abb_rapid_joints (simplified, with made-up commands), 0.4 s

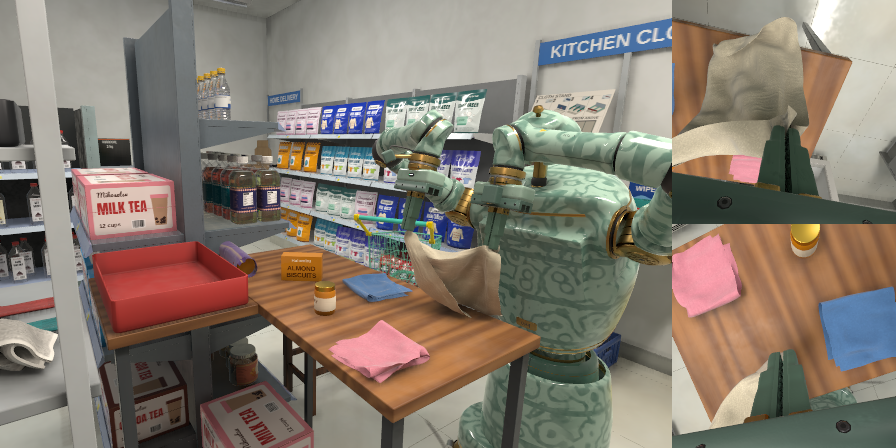R joints 147 22 -95 93 -109 112 43, 572 -73 197, 26 -1 -96, -16 -99 -3, 2. L joints 144 27 -86 113 149 -117 126, 478 72 175, 23 1 -97, 2 100 1, 2. Torso joints 107. Base. Camera 1204 544 374, -57 -80 -20, -82 58 2
T_ROB_R: MoveAbsJ [146.8,22.3,-94.9,93.2,-109.0,112.5,42.8], v10, fine, tool0;
T_ROB_R: g_MoveTo 1.7;
T_ROB_L: MoveAbsJ [143.9,26.7,-85.9,113.3,149.3,-116.8,125.7], v10, fine, tool0;
T_ROB_L: g_MoveTo 1.9;
Set_torso [106.7];
Set_base [0.0,0.0,0.0];

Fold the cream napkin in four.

T_ROB_R: MoveAbsJ [151.7,23.8,-94.0,98.5,-106.9,114.2,31.0], v100, fine, tool0;
T_ROB_R: g_MoveTo 0.0;
T_ROB_L: MoveAbsJ [146.8,29.2,-83.0,114.2,154.0,-122.3,116.0], v100, fine, tool0;
T_ROB_L: g_MoveTo 0.0;
Set_base [0.0,0.2,0.0];
